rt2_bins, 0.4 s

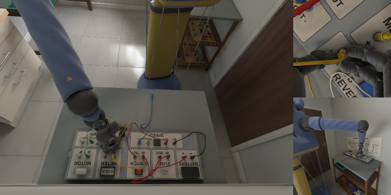R 756 -529 35, 13 21 -97, 61 -79 -9, 5, tips 0 -16 158, 15 16 160, -15 7 155. Base. Camera 961 -482 793, -49 17 -86, 21 97 8

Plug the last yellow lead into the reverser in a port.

0 126 126 152 128 128 128 163 128 121 129 128 134 129 128 139 128 128 128 128
